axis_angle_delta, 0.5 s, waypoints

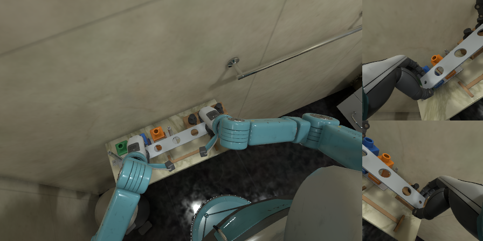R 424 -45 160, 2 0 -100, 100 -6 2, 39, tips 15 20 124, 22 74 125, 4 75 125. L 437 187 161, 2 0 -100, -100 6 -2, 40, tips 15 -17 124, 21 -72 126, 4 -72 126. Base. Camera 192 111 859, 39 -11 -92, -44 -90 -7

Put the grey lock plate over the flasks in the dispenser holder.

right position: 5.5 8.7 0.1; rotation: 0.50 -0.85 0.17 0.1; gripper: 2.4; thumb: 0.1 1.3 -0.2; index: 0.0 -0.9 -0.2; middle: 0.0 -0.5 -0.1
left position: 5.4 8.6 0.2; gripper: 2.5; thumb: 0.0 -0.9 -0.1; index: 0.0 0.6 -0.1; middle: 0.0 0.3 -0.1
base: 0.0 0.0 0.0
